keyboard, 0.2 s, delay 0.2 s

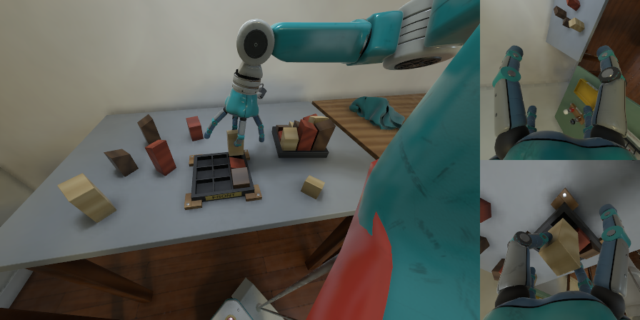R -12 253 363, -18 98 -4, 16 -1 -99, 35, tips 0 -24 122, 75 0 122, 0 25 122, -76 0 122. L -416 -41 -241, -8 52 85, 92 36 -13, 126, tips 0 73 123, 73 0 123, 0 -73 123, -73 0 123. Base. Head -46 43. Camera 352, 0 68 73, 100 0 0

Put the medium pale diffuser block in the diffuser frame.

R> f5 w1 x15
